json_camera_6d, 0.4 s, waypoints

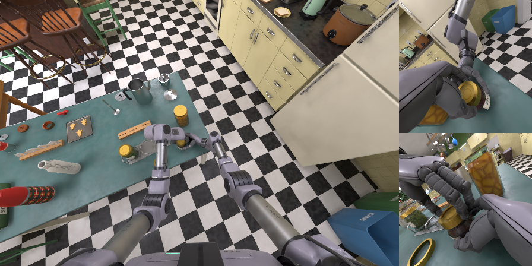R -114 69 880, -86 45 25, -36 -87 34, 59, tips 15 10 125, 24 84 125, 5 84 125, -12 43 55, -28 40 51. L -117 52 833, 0 36 93, -96 27 -10, 57, tips 15 -11 124, 24 -83 126, 5 -83 125, -11 -40 66, -27 -38 59. Base. Camera 888, 0 -37 -93
{"right": {"position": [-0.114, 0.069, 0.880], "rotation": [-0.368, -0.205, -0.907, -0.359, -0.868, 0.342], "gripper": 0.059, "thumb": [0.015, 0.010, 0.125], "index": [0.024, 0.084, 0.125], "middle": [0.005, 0.084, 0.125], "ring": [-0.012, 0.043, 0.055], "little": [-0.028, 0.040, 0.051]}, "left": {"position": [-0.117, 0.052, 0.833], "rotation": [0.285, 0.894, -0.345, -0.959, 0.266, -0.101], "gripper": 0.057, "thumb": [0.015, -0.011, 0.124], "index": [0.024, -0.083, 0.126], "middle": [0.005, -0.083, 0.125], "ring": [-0.011, -0.040, 0.066], "little": [-0.027, -0.038, 0.059]}, "base": [0.000, 0.000, 0.000]}

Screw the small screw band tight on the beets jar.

{"right": {"position": [-0.114, 0.068, 0.880], "rotation": [-0.367, -0.204, -0.908, -0.360, -0.869, 0.340], "gripper": 0.044, "thumb": [0.019, 0.057, 0.111], "index": [0.022, 0.058, 0.121], "middle": [0.005, 0.060, 0.119], "ring": [-0.012, 0.042, 0.056], "little": [-0.027, 0.040, 0.051]}, "left": {"position": [-0.117, 0.051, 0.834], "rotation": [-0.614, 0.735, -0.287, -0.789, -0.572, 0.223], "gripper": 0.038, "thumb": [0.019, -0.060, 0.108], "index": [0.022, -0.058, 0.120], "middle": [0.005, -0.056, 0.117], "ring": [-0.011, -0.040, 0.061], "little": [-0.027, -0.038, 0.056]}, "base": [0.000, 0.000, 0.000]}
